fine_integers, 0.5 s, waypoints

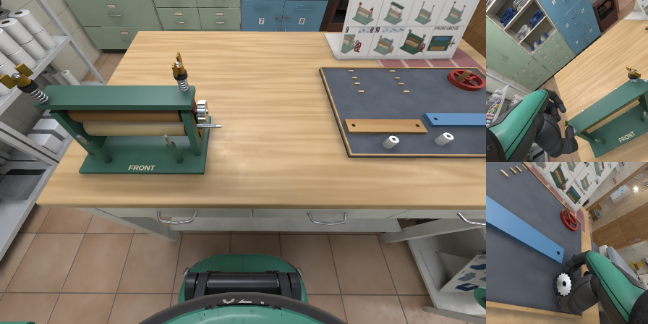R 464 -727 25, -3 -20 -98, 97 -26 2, 50, tips 15 14 125, 24 79 126, 7 80 125, -10 40 66, -22 39 60. L 420 308 279, 1 0 -100, -100 0 -1, 18, tips 17 -24 107, 17 -70 107, 6 -43 74, -10 -40 66, -21 -39 60. Base. Head 0 46. Camera 178 0 382, 51 0 -86, 0 -100 0
46392,-72685,2464,23743,18238,-2270,5040,1476,1401,12454,2363,7912,12551,653,7970,12512,-1009,3989,6609,-2161,3873,5957,42034,30798,27906,-22133,22218,-27,1796,1698,-2375,10673,1700,-6999,10739,628,-4343,7389,-956,-4048,6594,-2100,-3900,5952,0,0,0,-7,8026

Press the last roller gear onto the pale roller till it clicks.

46408,-72682,2432,23739,18237,-2280,3786,1481,2111,12458,2360,7256,12559,650,7219,12511,-1013,3981,6611,-2116,3927,5915,42031,30787,27910,-22131,22219,-25,1801,1624,-2292,10674,1659,-7006,10721,630,-4349,7340,-964,-4044,6542,-2078,-3893,5955,1,-7,-2,-5,8025
